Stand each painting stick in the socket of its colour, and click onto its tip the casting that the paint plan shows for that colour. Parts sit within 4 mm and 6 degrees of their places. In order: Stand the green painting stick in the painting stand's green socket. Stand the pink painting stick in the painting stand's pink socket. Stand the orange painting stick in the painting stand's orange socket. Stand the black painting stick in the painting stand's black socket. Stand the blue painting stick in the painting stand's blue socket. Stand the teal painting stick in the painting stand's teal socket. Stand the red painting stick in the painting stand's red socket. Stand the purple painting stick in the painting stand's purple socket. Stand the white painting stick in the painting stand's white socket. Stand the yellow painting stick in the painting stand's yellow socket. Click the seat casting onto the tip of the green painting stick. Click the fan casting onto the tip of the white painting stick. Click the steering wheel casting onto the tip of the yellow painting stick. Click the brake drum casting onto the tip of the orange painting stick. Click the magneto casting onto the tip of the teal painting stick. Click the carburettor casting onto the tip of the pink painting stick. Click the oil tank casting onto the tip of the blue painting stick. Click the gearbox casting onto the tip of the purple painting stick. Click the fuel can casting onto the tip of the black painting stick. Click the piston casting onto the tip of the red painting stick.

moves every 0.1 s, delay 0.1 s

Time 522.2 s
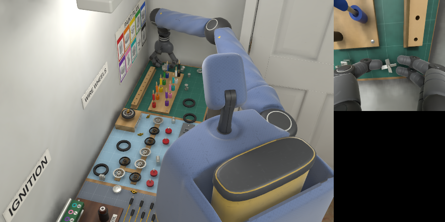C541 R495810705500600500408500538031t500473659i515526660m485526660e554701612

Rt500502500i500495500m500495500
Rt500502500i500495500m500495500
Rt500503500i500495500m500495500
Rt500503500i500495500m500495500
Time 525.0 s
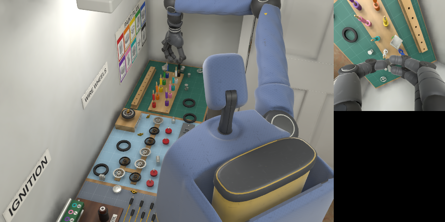C541 R509774664500600501437499577007t500483659i515509659m485514661e600668607

R501508494
R499508498
R499505499
hold
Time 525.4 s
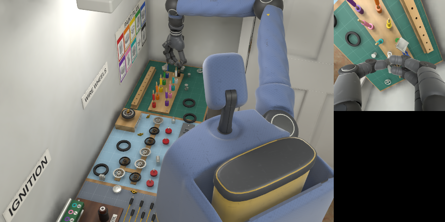C541 R509778663500600500438500578006t500483659i515509659m485514661e601670607

hold
R500498498
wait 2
R499500498501500501500
R499501497502500502500
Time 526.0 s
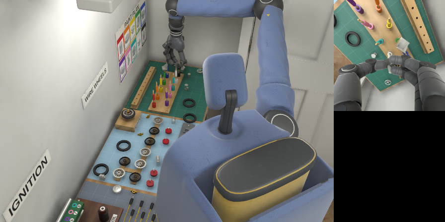C541 R509778663500600500438500578006t500483659i515509659m485514661e602670608

R500502497502500502500
R500503497
R500504498
R499504499
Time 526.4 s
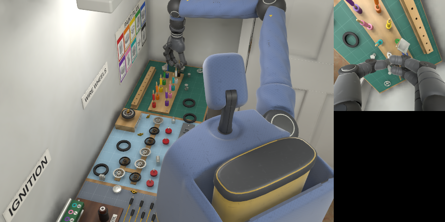C541 R509780663497600502438497578006t500483659i515509659m485513660e604671608

Rt500502499
Rt500503499
hold
hold
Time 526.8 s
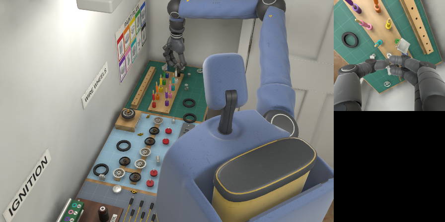C541 R509780663497600502438496578006t500482659i515509659m485512659e604672608

R501503500
R502504502
R501507501
R500511500
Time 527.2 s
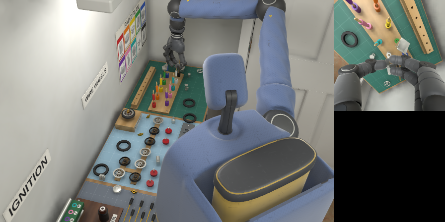C541 R509780664497600503438496578006t500482659i515509659m485512658e604672608

R501515499
R501516498t500505498m500497502
R501516498
R501513499
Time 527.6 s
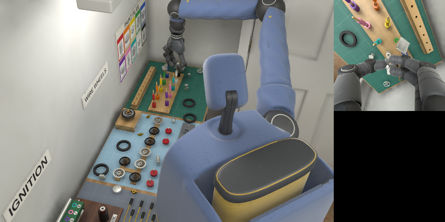C541 R509782664498600503438496578006t500481660i515509659m485510653e604673609

R501503498t500506497
R501495498m500501507e501498499
R501490498e501496498
R500488497m500499503e500497499
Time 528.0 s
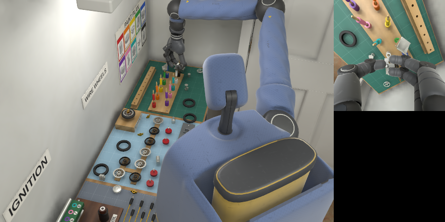C541 R509781664498600503438497578006t500481660i515509659m485510656e604672608

R500489497i500499500m500496500e500499500
Rt500504498i500501500m500497499e499499500
Rt500503498
R499499499
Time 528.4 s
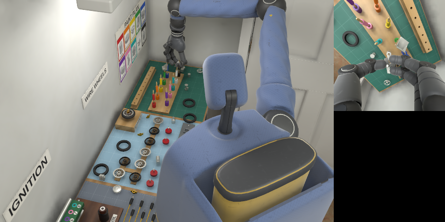C541 R510778664497600502438497578007t500481660i515509659m485512659e604670607

hold
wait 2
R499498499
hold
hold
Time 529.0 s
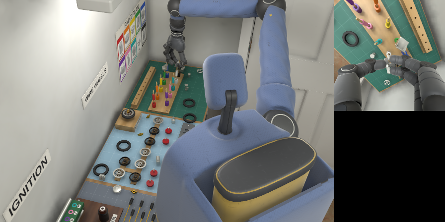C541 R509778664497600502438497578007t500481660i515510659m485512659e604670607

hold
R501498500496500505500
R502498501491500510500
R503498502489500512500
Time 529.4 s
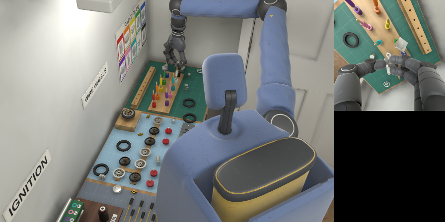C541 R510778664491599496438497579007t500481660i515510659m485512659e608673608

R502498502489500512500
R502498501489500512500
R502497500489500512500
R501498500493500508500
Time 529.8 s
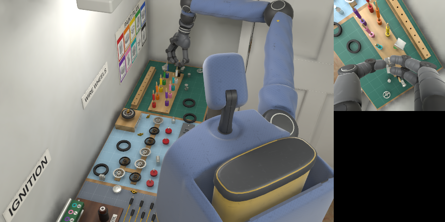C541 R510778665474594480438500579007t500481660i515510659m485512659e616681609

hold
hold
hold
R501500498
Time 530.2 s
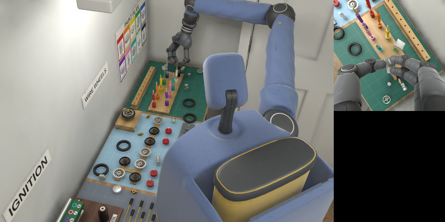C541 R510778665471593478438500579007t500481660i515510659m485512659e617682610

R501501498
R501502498
R500503498
R500504498
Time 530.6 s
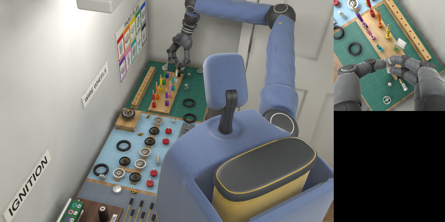C541 R511780665471593478438500579007t500481660i515510659m485512659e618683610

R499504499e495502502
hold
R500499498
hold
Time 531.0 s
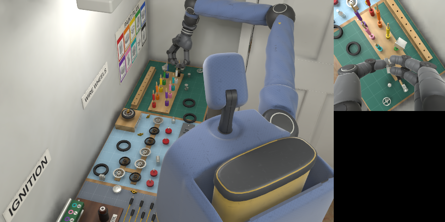C541 R510781665471593478438500579007t500481660i515510659m485512659e617683610

hold
R497499500
R494499501
hold
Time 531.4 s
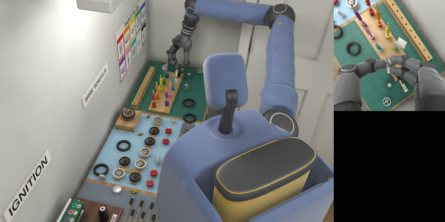C541 R509781665471593478438500579007t500481660i515510659m485512659e616683610

hold
Ri500499500
Rt500504498m500496498
Rt500503499
Rt500501500m500499500
Rt500499500i500502500m500501500
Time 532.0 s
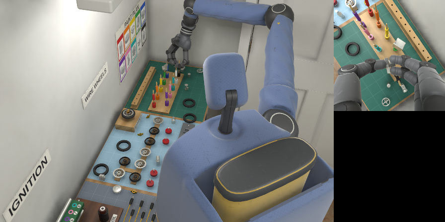C541 R509781665471593478438500579007t500481660i515509659m485512659e616683610

Rt500498500i500503500m500502500
Rt500496500i500505500m500504500
Rt500495500i500505500m500505500
Rt500488500i500515501m500512501
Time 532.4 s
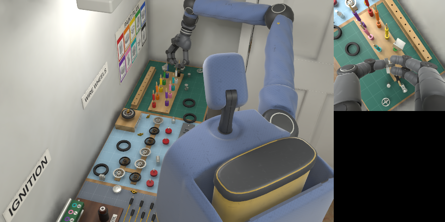C541 R509781665471593478438500579013t500479659i515512659m485515660e616683610

Rt500483501i500517501m500515501
Rt500484501
Rt500497499
Rt500504498i500503500
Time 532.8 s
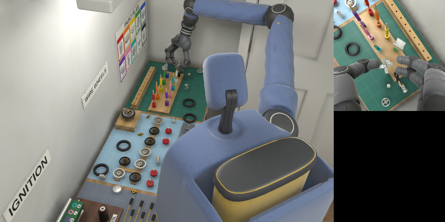C541 R509781665471593478438500579045t500462660i515529660m485529661e616683610

Rt500506499
hold
hold
hold
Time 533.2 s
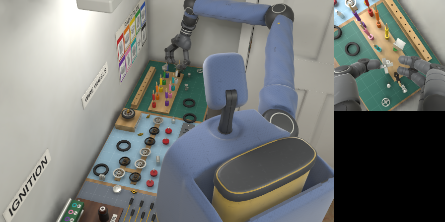C541 R509781665471593478438500579041t500468659i515530660m485531661e616683610

R502493497502500498500
R505487496504500495500
R509488493507500491500
R513493490509500488500
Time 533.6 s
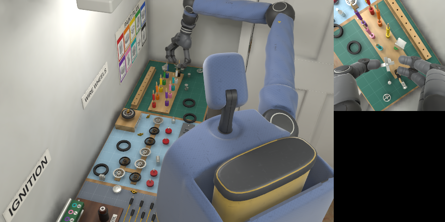C541 R512778664478596483438499579041t500468659i515530660m485531661e616679609

R515496489510500486500
R515496491510500486500e489481495
R513497492508500489500e489484496
R509497493506500491500
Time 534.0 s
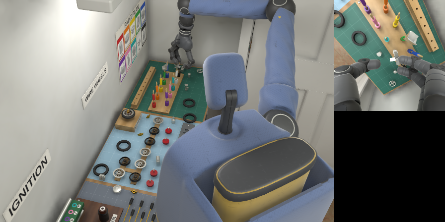C541 R518777661495600497438500579041t500468659i515530660m485531661e614671606

R505502496504500495500
R500505499
R500507499500500499500
R499506499
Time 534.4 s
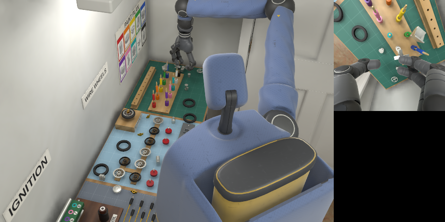C541 R520779660500600500439500579041t500468659i515530660m485531661e612671606

R497504501
R495504503
R496507503
R498510501i500502503
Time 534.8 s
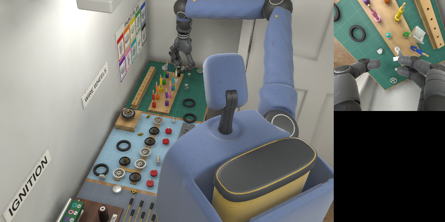C541 R518781662500600501438499579039t500468659i515528657m485531661e610672607

R499512500i500504504
R500513500i500506506
R501512499i500509508
R501510498i500511510
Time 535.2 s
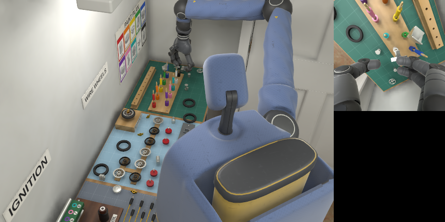C541 R518782662498600501438498579037t500468659i515524653m485531661e611673607

R502505498i500512511
R502499497i500514512
R502496496i500514512e494497500
R502495496i500512509e494497500
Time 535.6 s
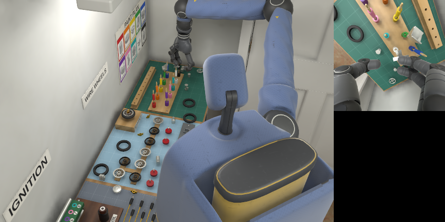C541 R518780662499600501438498579041t500468659i515532662m485531661e612672607

R501495497i500510507e494497500
R501496498i500507504e494498500
R500493499i500504502
R499491499i500503500
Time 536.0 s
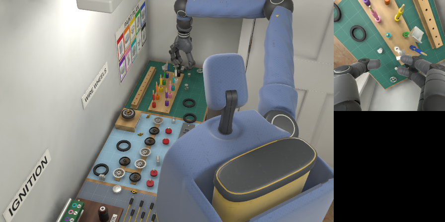C541 R519778662500600500438499579044t500468659i515538666m485531661e611670606

R499493498i500498498
Ri500493495
Ri500493495
hold
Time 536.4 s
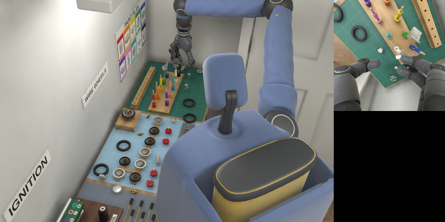C541 R519777661500600500438500579042t500468659i515532661m485531661e611669606

R498498499
R491499502500501500500i500499499
R482500505500502500500
R477502508500503500500
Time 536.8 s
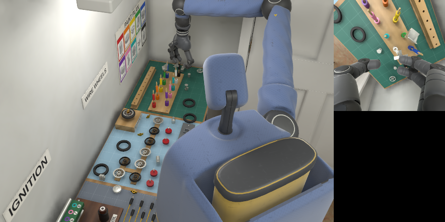C541 R515777663500600500440500580041t500468659i515531660m485531661e606670607

R477504508500503500500
R485509505
R494512501
R500509499e499505502
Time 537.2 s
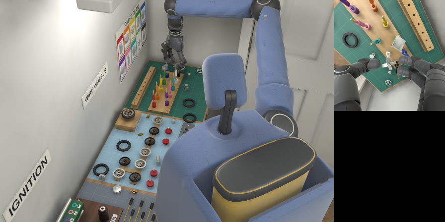C541 R509782666500600499442501581041t500468659i515531660m485531661e599673609

Re500502501
hold
hold
Rt500505499i500496500m500495499
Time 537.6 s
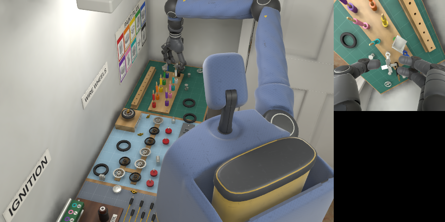C541 R509782665500600500442500581041t500468659i515531660m485531661e599672609

Ri500495500m500494499
Rt500505500i500495500
Ri500495500m500495500
Rt500502500i500495500m500495500
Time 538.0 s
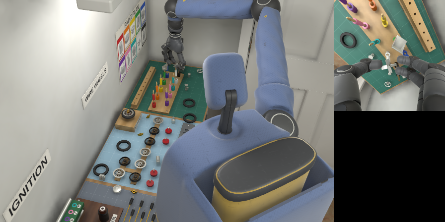C541 R509782666500600500442500581030t500473659i515525660m485525660e599672609

Rt500502500i500495500m500495500
Rt500503500i500495500m500495500
Rt500504500i500495500m500495500
Rt500504500i500495500m500495500
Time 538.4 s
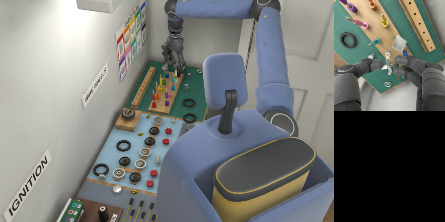C541 R509782666500600500442500581021t500476659i515519660m485519660e599672609

Rt500504500i500495500m500495500
Rt500504500i500495500m500495500
Rt500504500
Rt500505500
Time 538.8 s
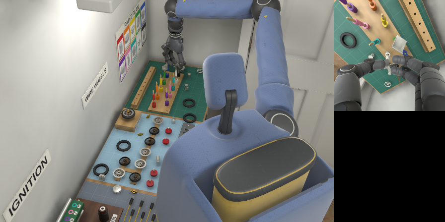C541 R509782666500600500442500581011t500480659i515514660m485514660e599672609

Rt500501499m500499499
Rt500502498i500498499m500497498
Rt500501498i500499499
R500498498t500503498i500498499m500495498
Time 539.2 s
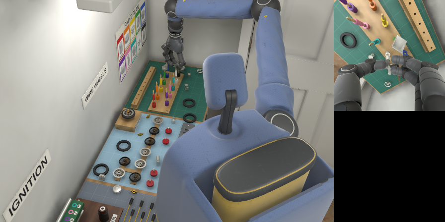C541 R509782666500600500442500581009t500482658i515512659m485514660e599672609

R501498496t500502500m500496499
R502497494501501500500
R502493495i500499500m500496499
R501489497t500503499i500499500
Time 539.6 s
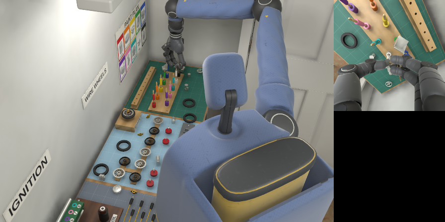C541 R509781664500600501442499582008t500482659i515511659m485513660e601672608

R499490498
hold
hold
hold
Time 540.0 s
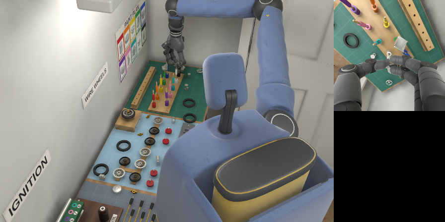C541 R509779664500600501442499582007t500482659i515510659m485513660e601671608

R500503499t500502498
R499507500
R499507500t500502499
R499505499
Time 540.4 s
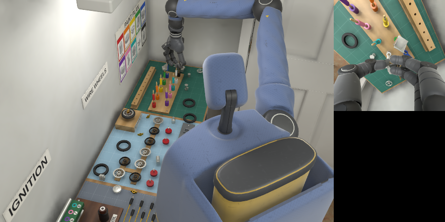C541 R509782665500600500442500582007t500482659i515510659m485513660e601673609

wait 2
Rt500503499i500499500m500496498
hold
Rm500497499
Rt500501500m500499500
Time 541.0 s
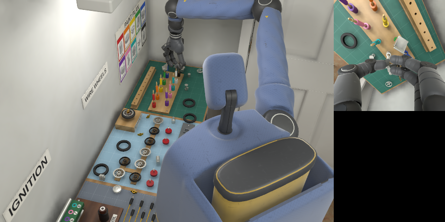C541 R509782665500600500442500582007t500482659i515509659m485513660e601673609

Rt500499500i500502500m500501500
Rt500497500i500503500m500502500
Rt500496500i500505500m500504500
Rt500495500i500505500m500505500
Rt500487501i500514501m500516501
Rt500482502i500516501m500518500
